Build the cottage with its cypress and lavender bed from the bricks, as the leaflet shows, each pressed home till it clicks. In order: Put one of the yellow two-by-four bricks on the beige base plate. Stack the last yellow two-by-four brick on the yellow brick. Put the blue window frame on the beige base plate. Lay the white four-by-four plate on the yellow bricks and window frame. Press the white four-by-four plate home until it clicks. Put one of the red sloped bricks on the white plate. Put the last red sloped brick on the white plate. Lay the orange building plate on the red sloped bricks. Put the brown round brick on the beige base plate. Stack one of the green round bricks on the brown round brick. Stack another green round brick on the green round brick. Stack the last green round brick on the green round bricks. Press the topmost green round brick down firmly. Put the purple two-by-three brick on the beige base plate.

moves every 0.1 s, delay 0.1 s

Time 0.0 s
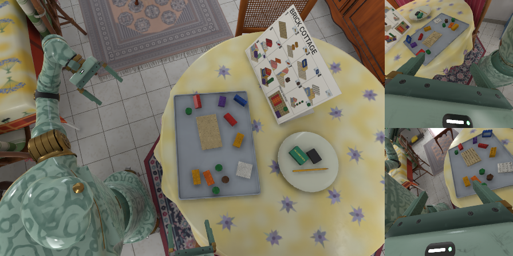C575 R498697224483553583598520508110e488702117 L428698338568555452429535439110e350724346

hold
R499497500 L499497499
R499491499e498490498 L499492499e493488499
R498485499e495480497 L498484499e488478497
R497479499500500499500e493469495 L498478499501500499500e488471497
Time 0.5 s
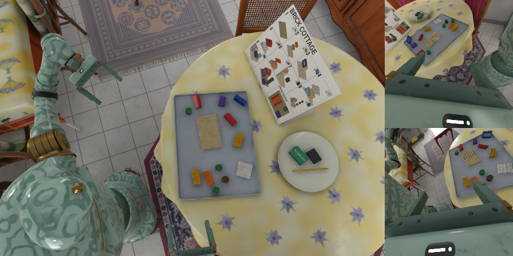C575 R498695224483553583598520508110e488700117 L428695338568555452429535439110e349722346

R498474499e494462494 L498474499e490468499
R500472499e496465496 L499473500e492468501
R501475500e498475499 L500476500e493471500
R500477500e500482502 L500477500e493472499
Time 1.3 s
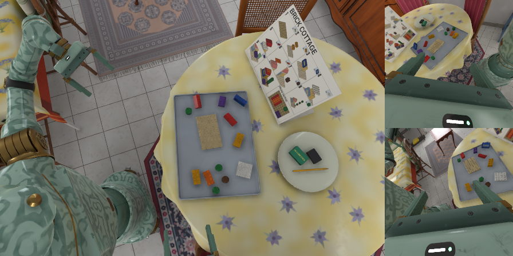C575 R497673223483553583598519508110e486676116 L427673338568555453429536439110e341693345

R500480500e499484502 L500480500e494474498
R500479500e499483503 L500479500e494473499
R500481500e499483502 L500480500499500500500e495474499
R501486501e497484501 L501486501e495478498
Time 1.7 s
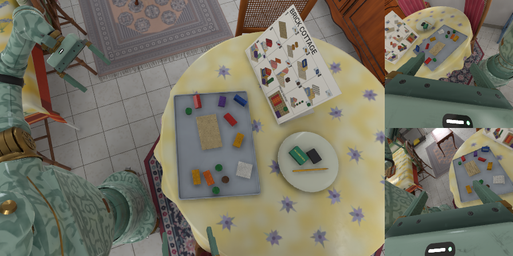C575 R497665223483553583598519508110e486671117 L427666338568555452429535439110e340685345

R501492501500500501500e497488500 L501493501e496485498
R501498500
hold
hold
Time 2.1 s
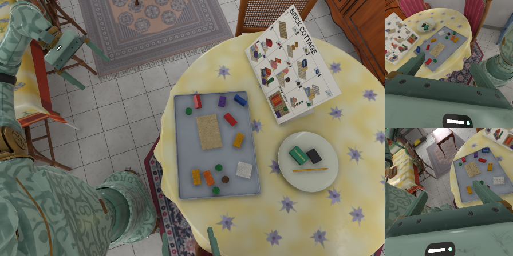C575 R498663224483553583598520508110e485666118 L428663339568555452429535439110e338678344

hold
hold
R499499500
R498498502502499499500
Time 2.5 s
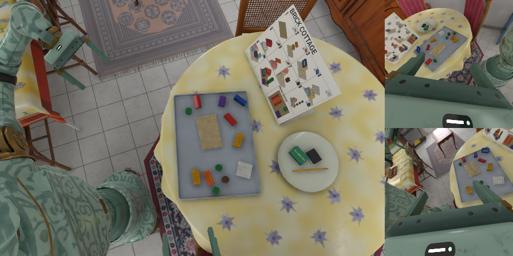C575 R498663224483553583598520508110e485666118 L428663339568555452429535439110e338678344

R495495505506496499500
R492491509510494499500e499503499
R490487512514493499500e499503500
R490482513518493499500e498507499
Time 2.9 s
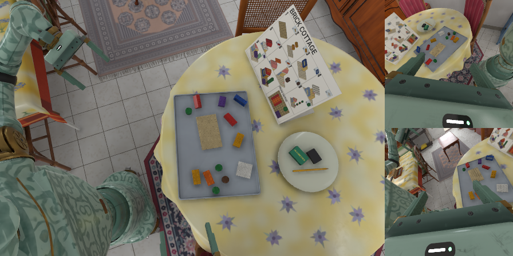C575 R495660227478544587597517516110e485667118 L428663339568555452429535439110e338678344

R492477514523494499500e498510500 L500500499500500501500
R496473514526497499500e497511500
R503471512528502500500e496512500 L500499500
R512471509529507501500e495514500
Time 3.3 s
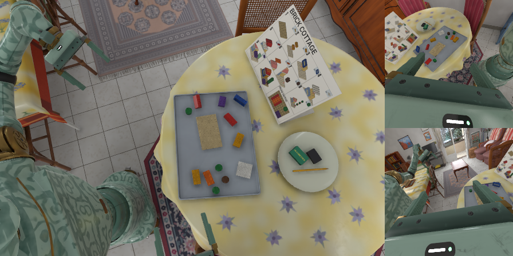C575 R493650233472513595596508527110e484671118 L428663338568556452429534439110e338678344

R523474506528513502500e494516500
R535481501524520504500e492516500
R545492497519525506500e491516499
R553507493512529507500e491516499
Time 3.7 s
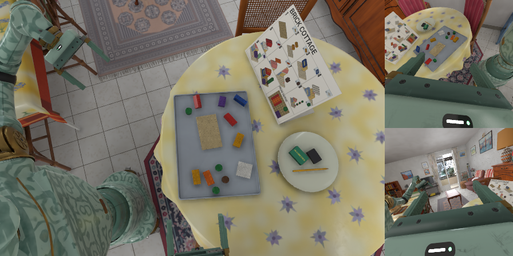C575 R504640235495475597600504507110e482677118 L428663339568556452429534439110e338678344

R557526490503532509500
R555543486495533511500e488516498
R548558483487530513500e487515497
R537572481480526514500e487513497
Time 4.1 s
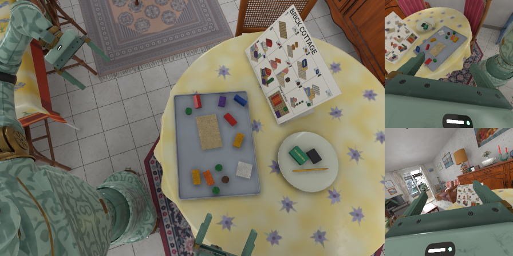C575 R528653230542476588591517462110e477683117 L428663339568556452429534439110e338678344

R524580480475521515500e487512497
R511582479471514515500e487510497
R498579478470508515500e488508497
R488572479472503514500e489507496
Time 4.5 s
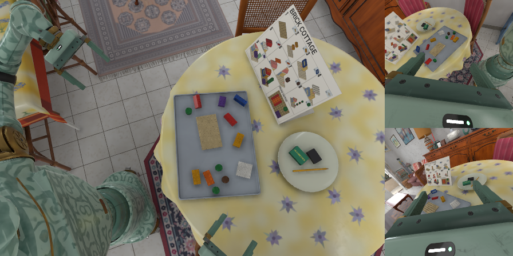C575 R537687221564519574573514433110e472689116 L428663339568556452429534439110e338678344

R481563481475499513500e491506497
R479552483478497512500e492504497
R480540485482496510500e494502498
R483529489487496507500e495502498
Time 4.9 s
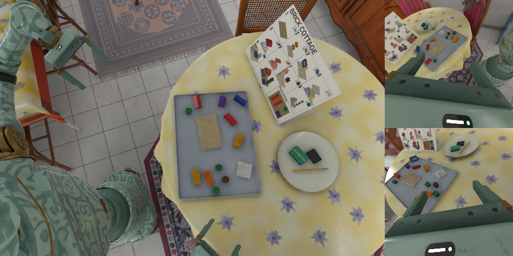C575 R529713214556555562573503432110e467692115 L428663339568556452429534439110e338678344

R488519493492497505500e497502499
R494509496496498503500e499500499
hold
hold
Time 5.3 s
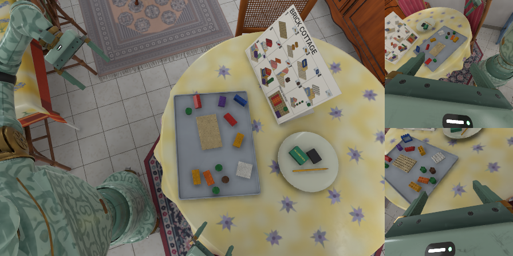C575 R525720211550564558576500435110e465693114 L428663339568556452429534439110e338678344

hold
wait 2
L500499499500500499500
L502498497500501497500
L505496494500503495500
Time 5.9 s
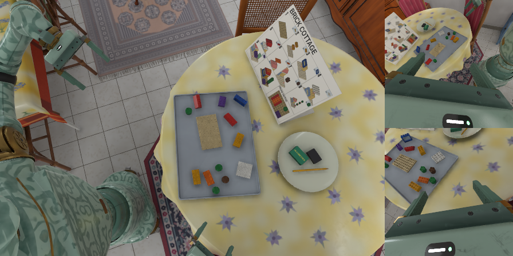C575 R525720211550564558576500435110e465692114 L428663338568555452429535439110e338678344

L509494491499505492500e500500500
L512492489498505489500e499500499
R499500500 L513489487497506486500e500503499
L515485485496506483500e501504499
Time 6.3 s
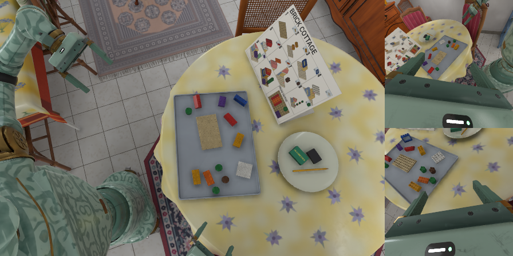C575 R525720211550564558576500435110e465692114 L432660334571545446430544443110e338678344

L517481484494505481500e501505499
L518478485492503479500e500505498
L518475488489501478500e500506498
L518473493487498478500e502506498
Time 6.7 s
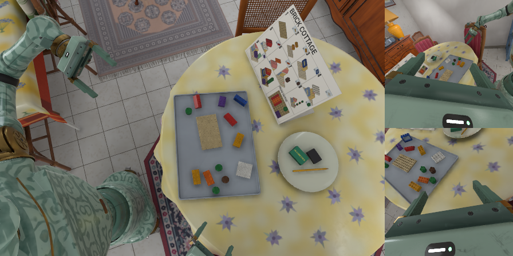C575 R525720211550564558576500435110e465693114 L440652327577517438441557443110e339680344

L518472499485494479500e501508497
L519474506482491480500e501508497
L519480515480487484500e501508497
L520487524479483488500e501509496
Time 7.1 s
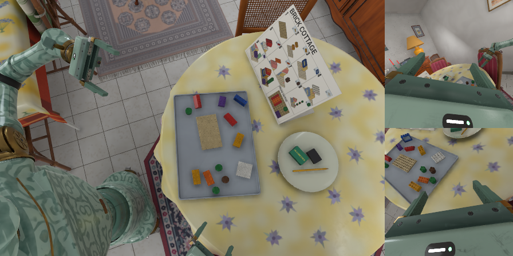C575 R525720211550564558576500435110e465693114 L448641328582479447465555425110e339682343

L521498530478481493500e501508496
L521512535478479500500e500508496
L521527536478478506500e500507497
L520540534480479512500
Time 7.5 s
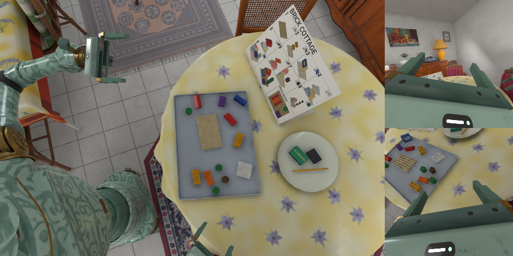C575 R525720211550564558576500435110e465693114 L459644343592463487497525403110e340686342

L518554529482480518500e500506497
L512563521483482522500e500507496
L507571512485486526500e500505497
L502574503488490527500e500504498
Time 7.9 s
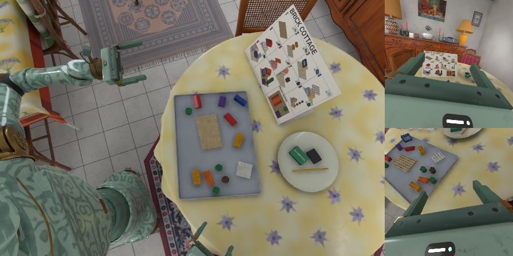C575 R525720211550564558576500435110e465693114 L464666352598489516516505401110e340688341

L497573494490494528500e500503498
L491568487492497528500e500502498
L487561483493500527500e500502499
L484554481494502525500e500502500
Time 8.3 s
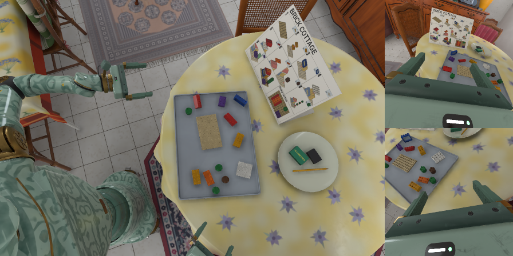C575 R525720211550564558576500435110e465692114 L462697349592531522523500403110e340690339

L484545480495503521500e500501500
L485537481496504518500e500500500
L486527485497504514500e501500500
L489519489498503510500e500500500
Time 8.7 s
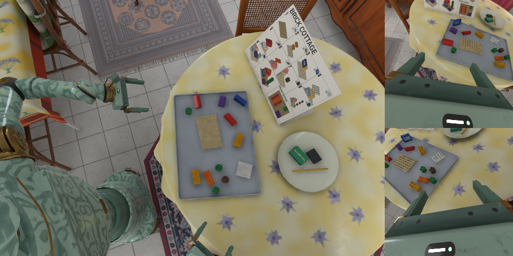C575 R525720211550564558576500435110e465692114 L456716341580558515518500402110e340692338

L494511493499502506500e501500501
L498504497
hold
hold
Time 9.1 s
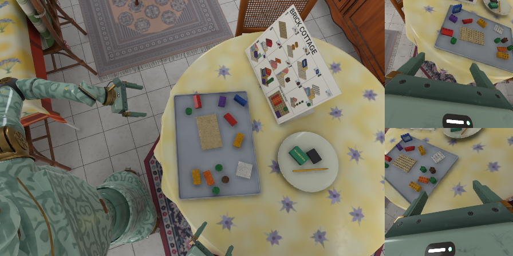C575 R525720211550564558576500435110e465693114 L453720338576564512516500401110e340692338

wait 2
B502503495
B507510486
B513518474
L500501502 B519525463
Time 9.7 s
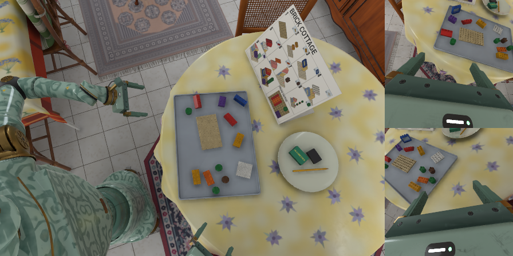C575 R525720210551564557575500433110e463693115 L456720339576564511514500401110e342692341

B524531453
B528536446
B531539441
B532540439
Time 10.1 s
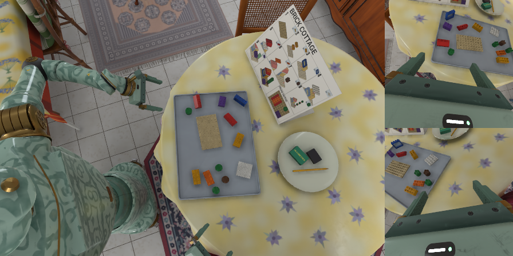C575 R525720207559564549563500422110e448693124 L477720345577564499499500400110e370692369

B532540439
B530538442
B530534445
B527530458
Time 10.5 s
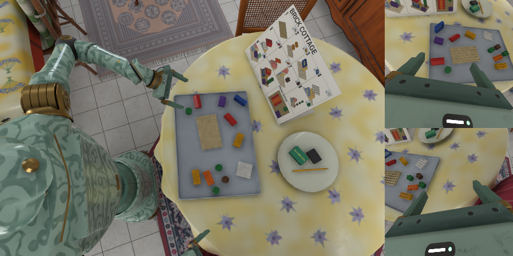C575 R522719200567563539549501413110e438694133 L498717344576563487482501402110e393691385

B522526470
B514518478
B505508486
hold
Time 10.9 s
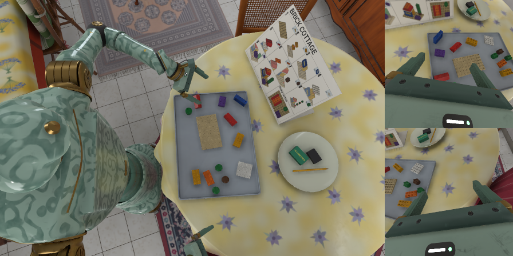C575 R526719203570564531540500409110e434694142 L516720349574564478472500404110e417693397

hold
R503502501
L504502500
R504502500
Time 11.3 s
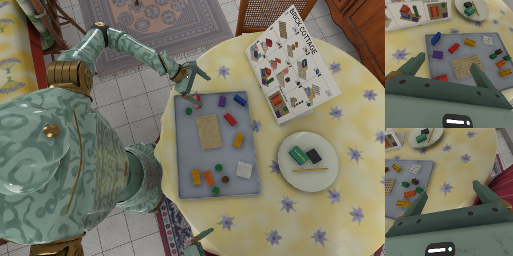C575 R525719202571564530540500408110e433694142 L517719348574564478471500404110e419694397

hold
L503502500
hold
hold
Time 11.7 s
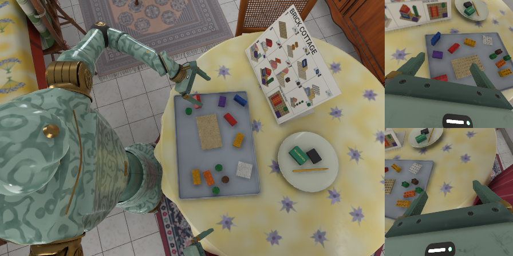C575 R525719202571564530540500408110e433694142 L517719348574564478471500404110e419694397

R503502501 L504502498500500500476
L510499492500501500500
L518497485500502500500
L527503476500502500500
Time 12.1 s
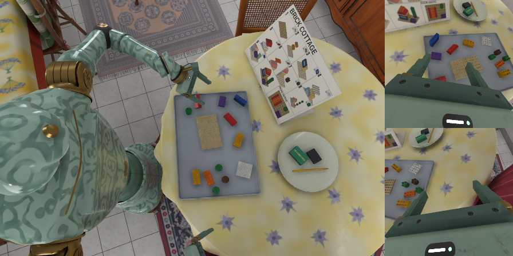C575 R525719202571564530540500408110e433695142 L521718344573564476469500405086e424696395

L534512468499502500500e525528476
L537517465499502499500e525530470
L536520464500502499500e524525470
L535523465500502499500e522520470
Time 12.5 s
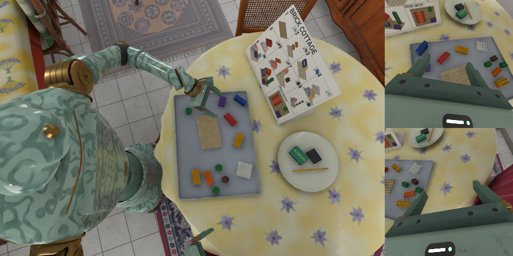C575 R525719202571564530540500408110e433695142 L533723331573563474466500406086e436706384

L535525466499502499500e519517470
L535526467499502499500e517514470
L534528468500502500500e516512471
L533531468500502500500
